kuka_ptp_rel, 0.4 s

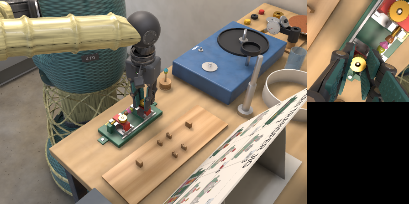R joints 116 21 82 122 113 79 -40, 496 100 75, -1 1 -100, -69 -73 0, 21. Torso joints 396. Camera 1137 -105 697, -68 25 -68, 34 94 1

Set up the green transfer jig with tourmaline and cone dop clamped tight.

PTP_REL {A1 5.66, A2 -1.05, A3 -5.44, A4 0.00, A5 3.36, A6 -5.29, A7 43.73}
GRIP(10.8)
